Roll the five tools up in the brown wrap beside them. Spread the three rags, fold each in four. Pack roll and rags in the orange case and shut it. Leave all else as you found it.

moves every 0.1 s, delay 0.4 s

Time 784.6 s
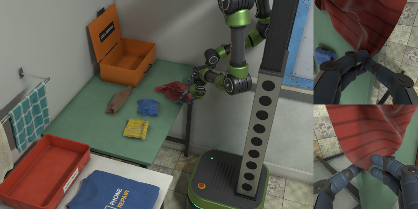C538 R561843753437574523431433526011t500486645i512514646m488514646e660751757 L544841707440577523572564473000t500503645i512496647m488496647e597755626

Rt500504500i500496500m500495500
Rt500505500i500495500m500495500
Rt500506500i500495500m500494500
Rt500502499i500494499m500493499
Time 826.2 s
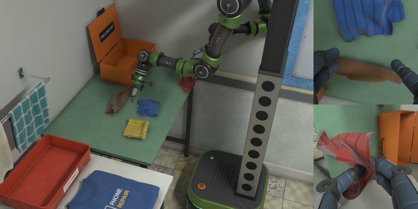C538 R559796744432569525436427525000t500493646i512505647m488506647e667747767 L478823699486597520466515407079t500549645i512452646m488453647e566754661

R497500514500500499500
R501500516500500499500
R505499517
R507498518
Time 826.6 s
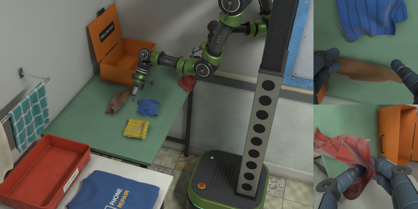C538 R558797750432570524435428525000t500493646i512505647m488506647e667747762 L478823700485597520466514407079t500549645i512452646m488453647e566754661

R508497518
R509496518501500501500
R509495517
R509494515
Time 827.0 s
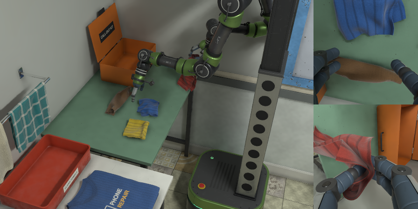C538 R557797755433571524434429525000t500493646i512505647m488506647e669747756 L478823699485597520466514407079t500549645i512452646m488453647e566754661

R509493512501500501500
R509493509
R510492506501500502500
R511491504
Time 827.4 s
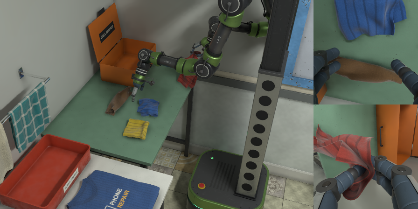C538 R561795763433570524434429524000t500493646i512505647m488506647e673745748 L478823699485597520466514407079t500549645i512452646m488453647e566754661

R513491502500501502500
R514491500500501502500
R514491498501500502500
R513492497
